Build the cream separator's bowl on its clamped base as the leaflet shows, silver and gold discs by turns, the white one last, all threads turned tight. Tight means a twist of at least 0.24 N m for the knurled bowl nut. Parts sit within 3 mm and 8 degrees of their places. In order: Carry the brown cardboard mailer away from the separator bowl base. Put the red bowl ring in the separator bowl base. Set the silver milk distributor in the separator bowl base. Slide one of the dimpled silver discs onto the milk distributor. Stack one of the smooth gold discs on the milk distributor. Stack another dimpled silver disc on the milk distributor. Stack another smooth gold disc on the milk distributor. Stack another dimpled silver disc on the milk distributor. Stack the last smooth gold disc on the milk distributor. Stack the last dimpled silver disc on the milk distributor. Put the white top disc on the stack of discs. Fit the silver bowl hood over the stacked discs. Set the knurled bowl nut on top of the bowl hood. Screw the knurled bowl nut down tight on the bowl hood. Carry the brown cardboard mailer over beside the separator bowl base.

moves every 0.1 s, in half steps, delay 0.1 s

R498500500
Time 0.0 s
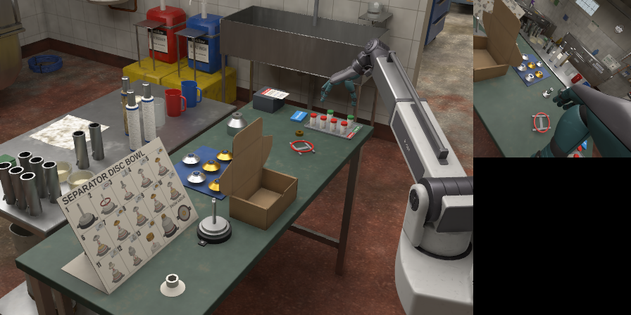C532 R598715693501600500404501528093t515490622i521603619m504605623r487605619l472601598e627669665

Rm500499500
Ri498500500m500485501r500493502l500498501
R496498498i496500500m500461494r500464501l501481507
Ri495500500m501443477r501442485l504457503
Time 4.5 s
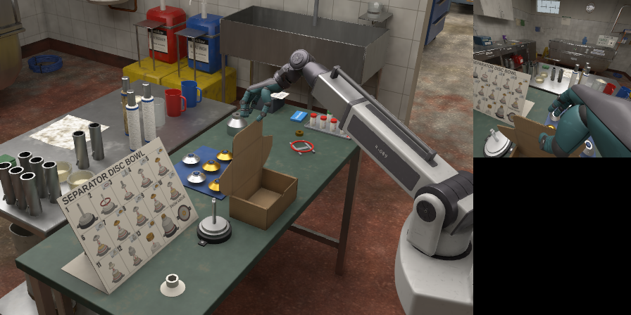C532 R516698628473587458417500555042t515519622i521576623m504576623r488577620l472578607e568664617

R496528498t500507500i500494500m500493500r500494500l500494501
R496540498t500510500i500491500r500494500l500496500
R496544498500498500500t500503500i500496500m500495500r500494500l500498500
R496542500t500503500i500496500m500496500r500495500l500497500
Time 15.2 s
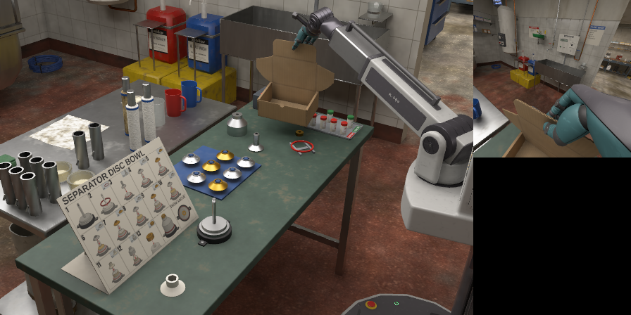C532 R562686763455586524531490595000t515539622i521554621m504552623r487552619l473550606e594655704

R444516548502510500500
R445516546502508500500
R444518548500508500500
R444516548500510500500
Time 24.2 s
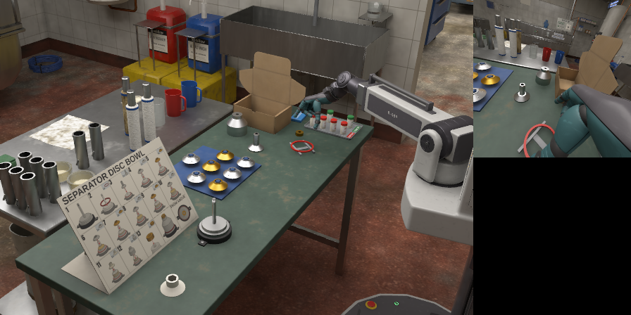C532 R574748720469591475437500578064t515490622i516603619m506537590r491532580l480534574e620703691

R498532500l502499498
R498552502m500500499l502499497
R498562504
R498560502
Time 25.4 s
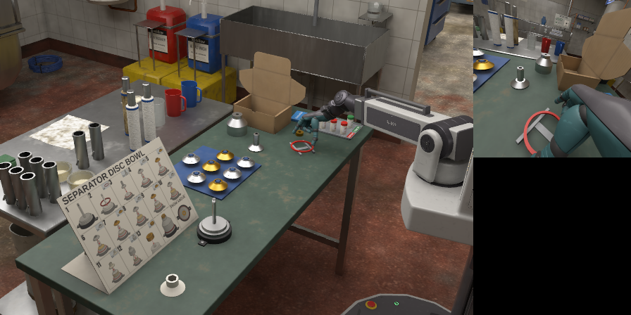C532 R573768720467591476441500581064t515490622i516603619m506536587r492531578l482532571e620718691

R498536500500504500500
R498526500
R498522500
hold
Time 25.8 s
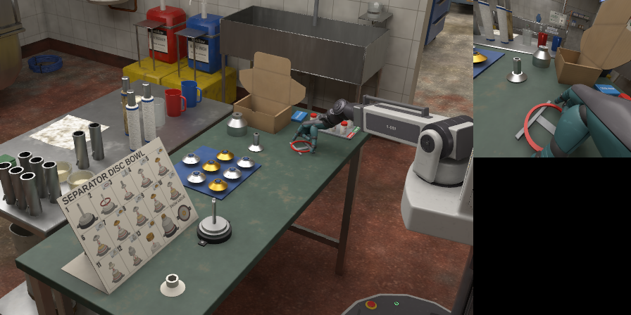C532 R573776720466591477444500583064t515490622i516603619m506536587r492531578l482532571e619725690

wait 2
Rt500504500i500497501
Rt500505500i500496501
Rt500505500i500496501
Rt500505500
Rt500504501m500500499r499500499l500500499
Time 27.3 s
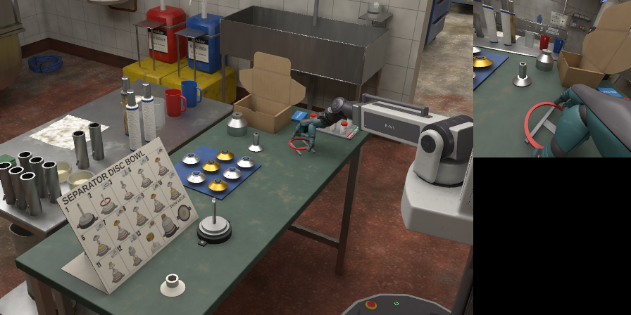C532 R569771715467591476442500582054t515497622i515600620m507533579r492530572l483530563e617721686

R427468429500478500500m500499496r500499496l501500497
R425468429500480500500m500499496r500499496
R429472429498480500500
R431472427498482502500m500500497r500500496l500501498
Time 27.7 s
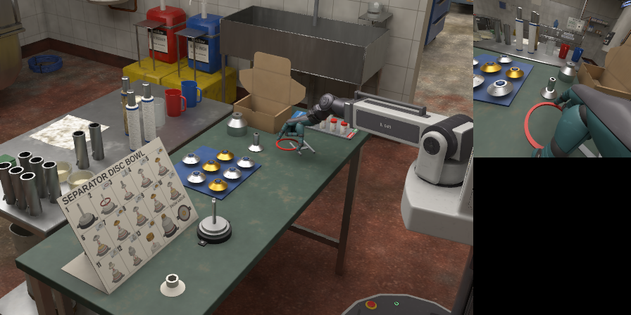C532 R554763700472592472431500572054t515497622i515600620m507532574r492528567l484530559e605715678

R431470423498482502500
R436472419500482502500
R440472418500482502500m500501498r499501498
R444474416498482502500
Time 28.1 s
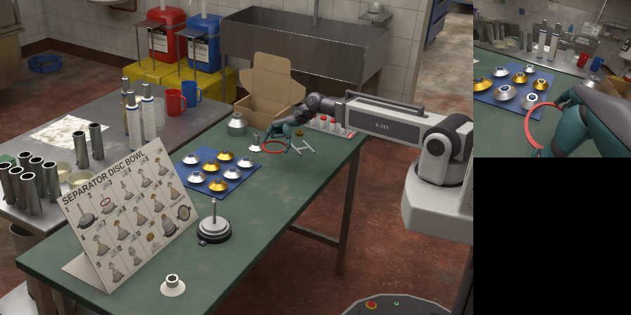C532 R540757683475592469421500562054t515497622i515600620m507532571r492528564l483531557e594710668

R446476414498482500500
R448478410498482500500
R454480411498482502500
R456482409498482502500
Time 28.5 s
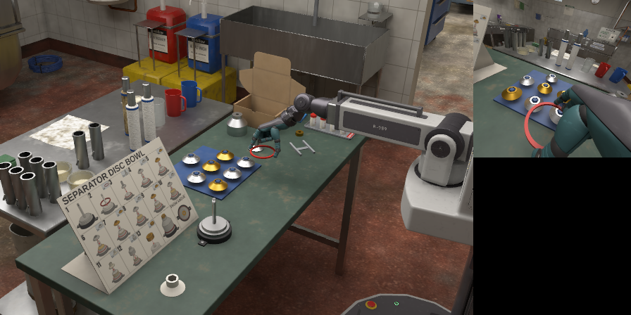C532 R528752664480592465414501551054t515497622i515600620m507532570r492529564l483531556e584705657

R456484407500482500500
R455486405500480500500
R454490409498480502500
R452490408498482502500
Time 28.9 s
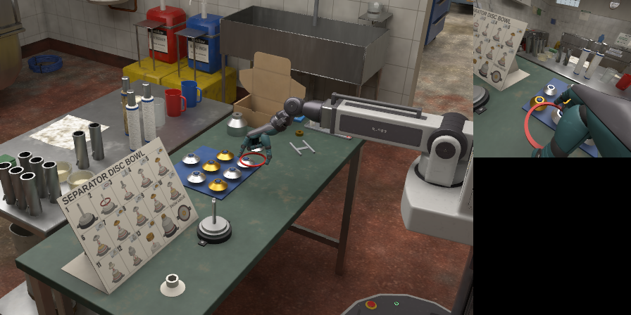C532 R519748643485592463408500538054t515497622i515600620m507532570r492529564l483531556e575703644

R450490408498482500500
R450492408498482500500
R452492410498482502500
R452490410498482502500
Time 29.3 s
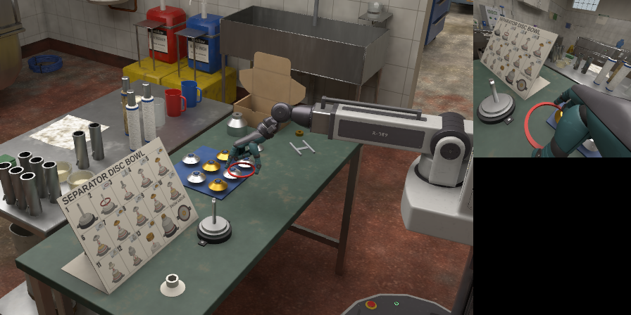C532 R509746625490592461404501527054t515497622i515600620m507532570r492529564l483531556e564701632

R450490408498482500500
R450492410498482500500
R450492410498482502500
R452498412498480502500
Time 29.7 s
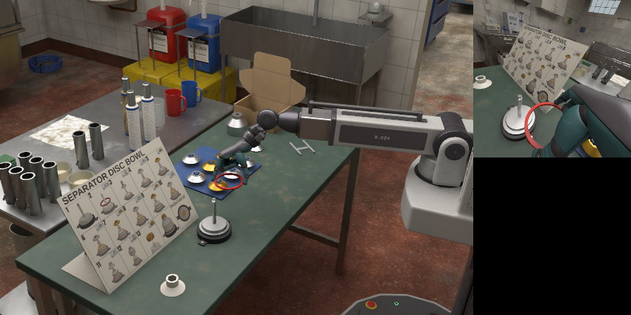C532 R497744602496592460401501512054t515497622i515600620m507532570r492529564l483531556e552699619

R454508417500478500500
R464522435500480500500
R478536464498486502500
R493534489
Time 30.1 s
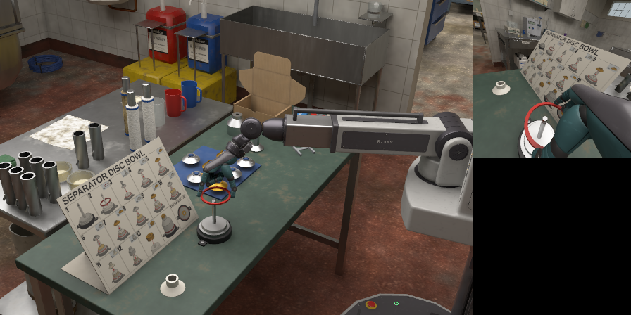C532 R488746584502592460400501496054t515497622i515600620m507533570r492529564l483531556e539701608

R498516502498498500500
hold
hold
R500500502
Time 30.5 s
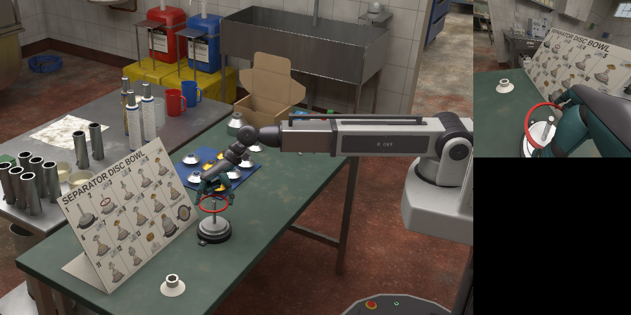C532 R487750583503591459400500493054t515497622i515600620m507533570r492529564l483531556e538705608

hold
hold
R502498504
hold
hold
R500500504
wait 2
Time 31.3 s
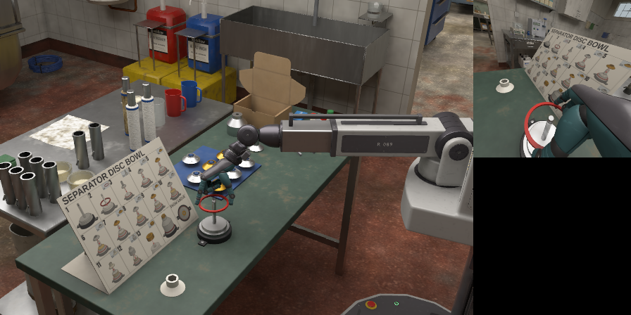C532 R487750583503591459400500493054t515497622i515600620m507533570r492529564l483531556e538705608

R500502502
R500508504
R500536504
R500566504
R500578502
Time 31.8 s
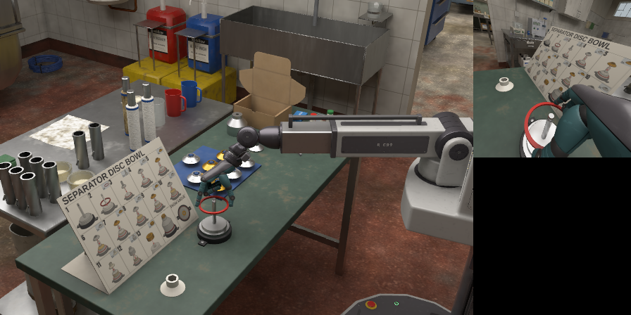C532 R487754583503591459400500493054t515497622i515600620m507533570r492529564l483531556e538708608

R500576502
R500556502
R500532502
R500514502
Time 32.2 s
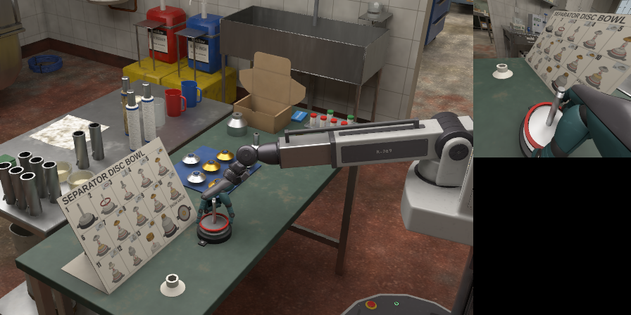C532 R487768583503591459400500493054t515497622i515600620m507533570r492529564l483531556e537721608

hold
hold
Rt500507501i500494502r500500499
Rt500499500i500499500r500501500
Ri500501500r499500500
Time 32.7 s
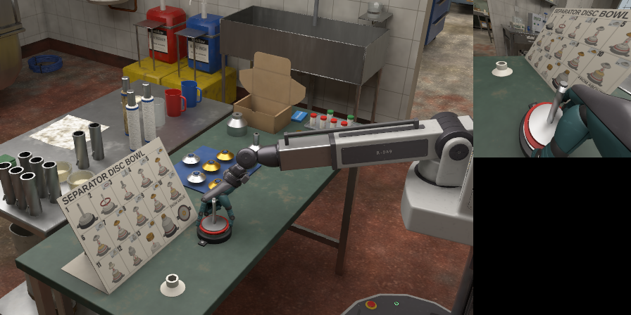C532 R487771583503591459400501493055t515496622i515600620m507533570r492529564l483531556e537722608

Rr499500500
Rt500499500i500501500r500500499
R500500504r500500499
Rt500498500
Rt500498500
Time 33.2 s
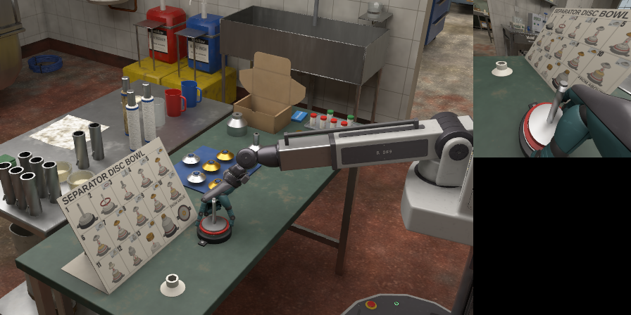C532 R487771583503591459400500493058t516494622i515601619m507533570r492529565l483531556e537722608

hold
Rt500498500i500501500m500501507r500500504l500500502
Ri500502499m500502509r500501507l500499506
Rm500502509r500501505l500500510
R500490502m500503508r500500503l500500508
R500474502m500502507r500501503l500501507
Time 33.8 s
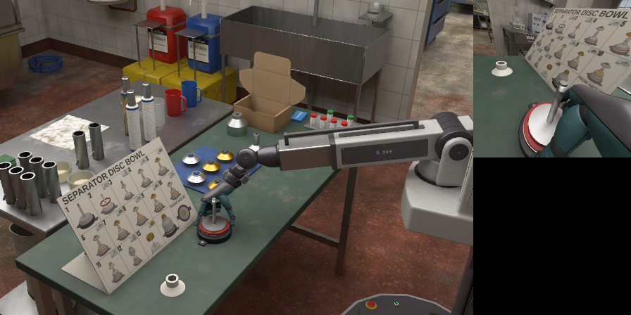C532 R487771583503591459400500493063t515490622i515603619m507534578r492530571l483530562e537722608

R500458502m500501506r499501503l500502505
R500448502r499501503
R500452502r499501503
R500462502r500500502l500501502
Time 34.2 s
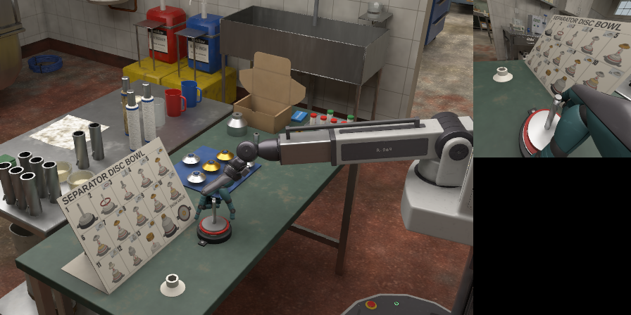C532 R487763583503591459400500493064t515490622i515603619m507536586r491531575l482532568e538716608

R500474502
Rm500501501
Rl501500501
hold
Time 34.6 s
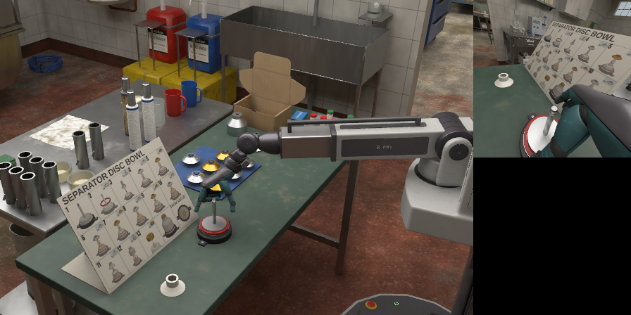C532 R487757583503591459400500493064t515490622i515603619m507536586r491531578l481533570e538711608

hold
R504498522t500504500i500497501
R511498545t500507500i500494502
R519498570t500510500i500491503
R524500590502500500500t500511500i500490503
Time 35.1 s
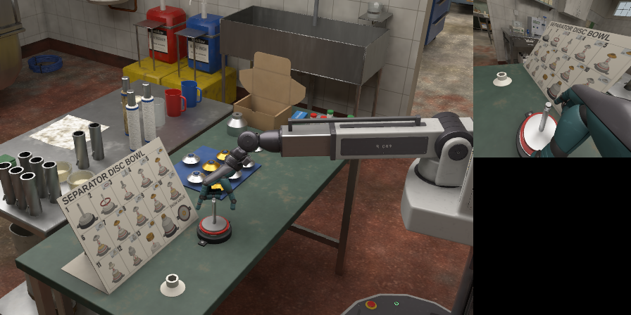C532 R488757587503591459400500493059t515494622i515600620m507537587r491531578l482532570e539711612

R527500600t500511500i500490502
R527498604t500511500i500490502
R527498606t499510500i499489501
R527498604i499489501
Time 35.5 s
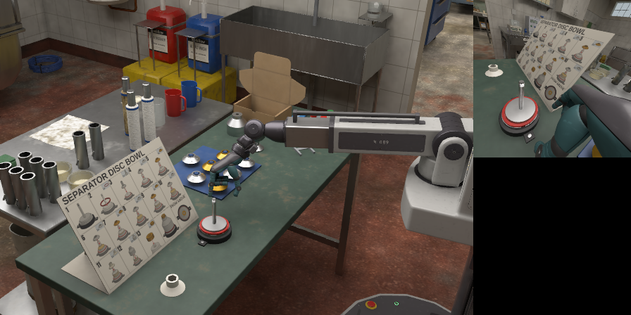C532 R494757608503591460400500493039t516507622i515588622m507537587r491531578l482532570e544710628

R527498602502500500500t500505500i500489500
R527498604t500504500i500492500
R527500606t500505500i500495500
R527500604t500507500
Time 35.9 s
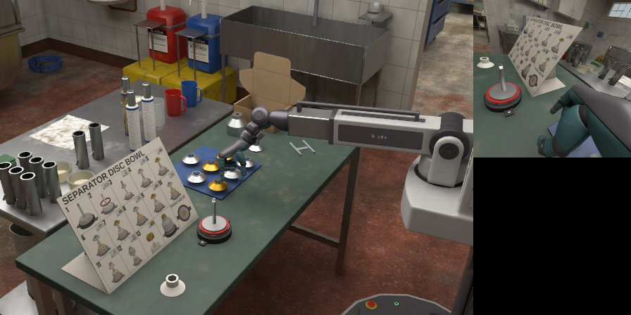C532 R501757630502592460400500493025t515516622i515574623m507537587r491531578l482532570e550710647

R527498602t500499500i500496500m500499499
R527498602t501504499i501491499m500499497r500499497l501500498
R527500604502500498500t500499500i500501500m499500500r500500499l500500501
R527500604t500503500m500500501r500500501l500500501
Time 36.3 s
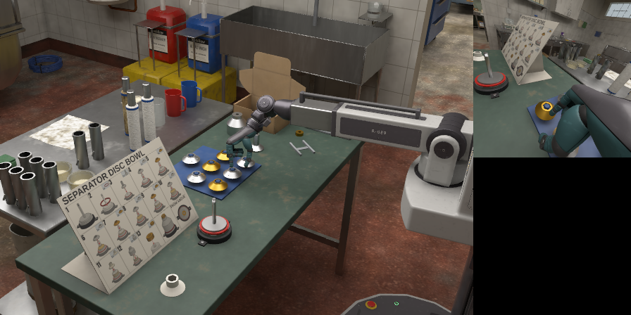C532 R507756652502592460400500493018t515519622i515569623m507536586r491531578l482532570e555710666

R527498602502500500500t500503500r500500501
R527498600t500503500i500502500
R527500600
R527500602502500498500
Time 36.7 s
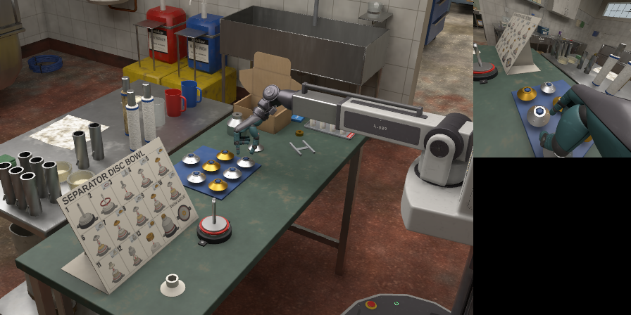C532 R513756672502592461400500493017t515522622i515572623m507536587r491531578l481532570e559709685

R527498604
R525498602
R525500600502498500500
R527500600
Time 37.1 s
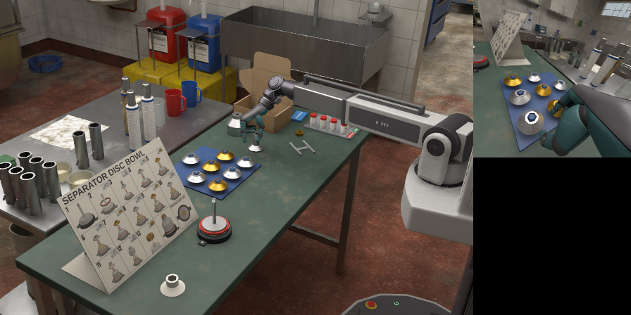C532 R520756697503592461400500493016t515523622i515572623m507536587r491531578l481532570e563709705

R524498588502500500500
R519498572
R512498551
R508500535
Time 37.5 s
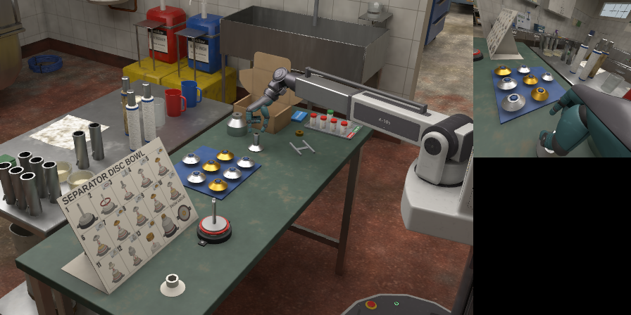C532 R525756716503593462400500493016t515523622i515572623m507536587r491531578l481532570e567709722

R503500518
hold
hold
hold
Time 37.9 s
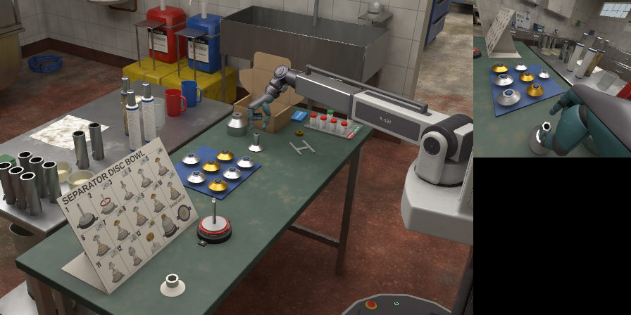C532 R526756721503593462400500493016t515523622i515572623m507536587r491531578l481532570e568709726

hold
R500500498
R498500498
R498500498
hold
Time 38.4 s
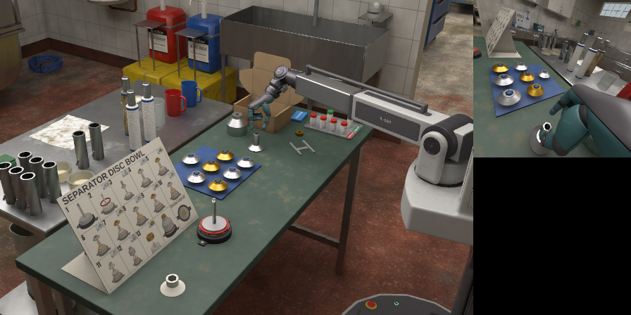C532 R526756721503593462400500493016t515523622i515572623m507536587r491531578l481532570e568709726

hold
R496512502500488500500
R494524502500478500500
R494532502500482500500
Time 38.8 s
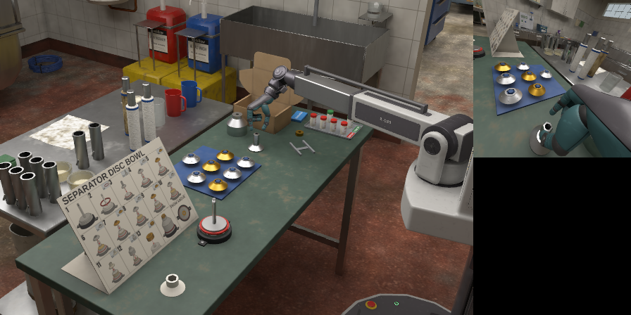C532 R526756721504593463401500489016t515523622i515572623m507536587r491531578l482532570e567710727

R496536500500490500500
R498534500
R500526500
R500514500
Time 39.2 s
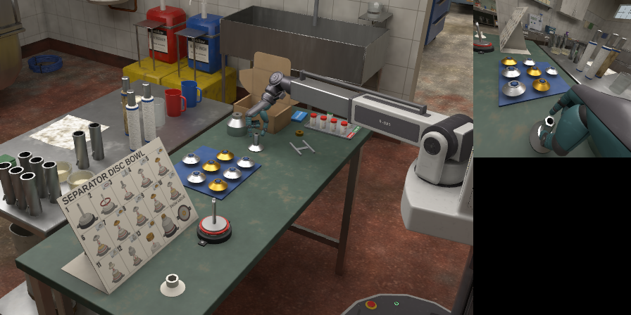C532 R525764721507593463402500480016t515523622i515572623m507536587r491531578l481532570e564716729

hold
hold
Rt500502500i500497500
Rt500505500i500494500
Ri500494500
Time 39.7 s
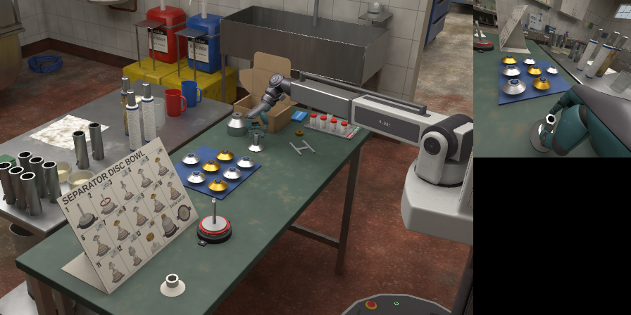C532 R526765721507593463402500480014t515524622i515571623m507536587r491531578l481532570e564717729

Rt500505500i501494499
Rt500504500i501495499
Rt499504500i500497500
Rt500501499i500504500
Rt501508497i501496499m500500498r500500498l501500499
Rt502516494i502486497m500498496r500499496l502499496
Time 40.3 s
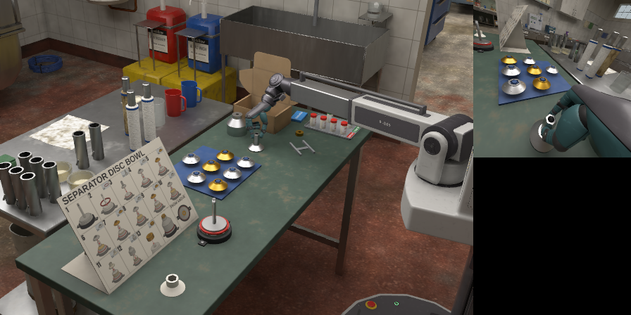C532 R526765721507593463402500480006t515530622i516566623m507536587r491531578l482532570e564717729

Rt502519493i503481495m500498496r500499496
R498496500m500498496r500499496l502499496
R496472494t502518493i503481495m500498496r500499496l502500496
R495446482500502500500m500498496r500499496l501499496
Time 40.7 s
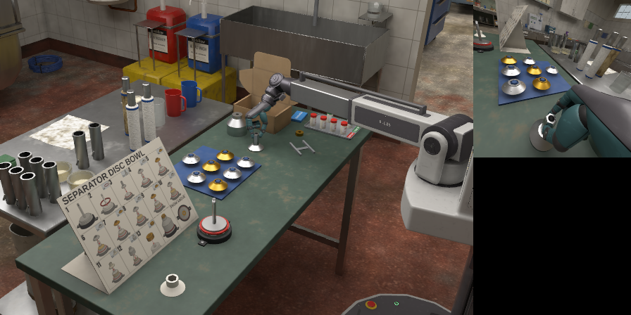C532 R525765721507593463402500480001t515533621i517564623m507534582r492530575l483531566e564717729

R488444449500504500500t502518493m500499496r500499496l501499496
R478456418500506500500m500499496r500499496l501499496
R473468400500508500500t503518493i501481494m500499496r500499496
R473474398500508500500m500499496r500499496
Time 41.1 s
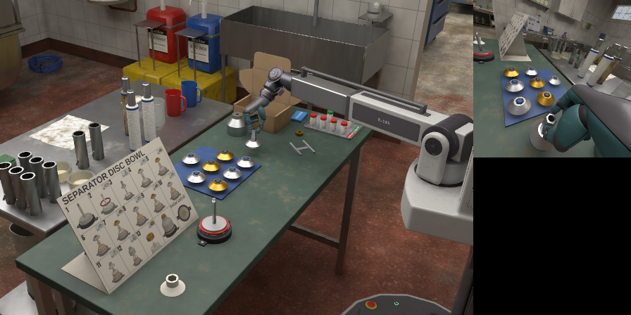C532 R522754707506593463401500484000t515533621i518564623m507532577r492529570l484530560e563708718

R473478398498506500500m500500496r500499496l500501499
R473478398498506500500
R471478398498506500500
R471476398500506500500i503482495m500500497r500500497l500501499
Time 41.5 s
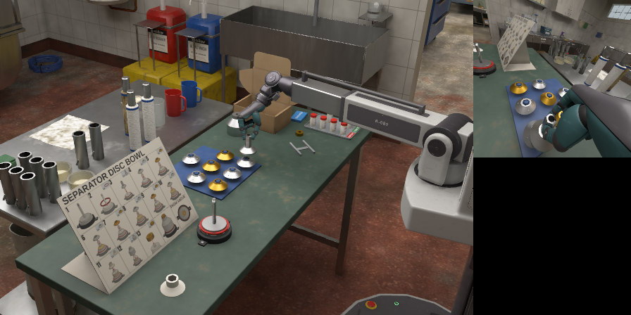C532 R516749685504593463401500489000t516532621i516564622m507532573r492528567l484530558e560703697

R473476398500508500500
R473476398498508500500
R473478400498506502500
R473476398500506502500
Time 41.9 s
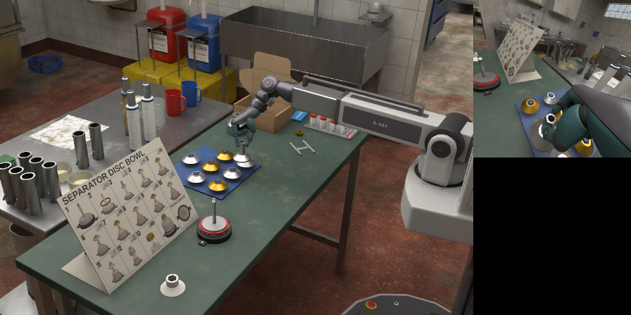C532 R510744665503593463400501494000t516533621i516564622m507532570r492528565l483531556e557699675

R473476398500506500500
R473478398498506500500
R473478398498506500500
R473476400498508500500
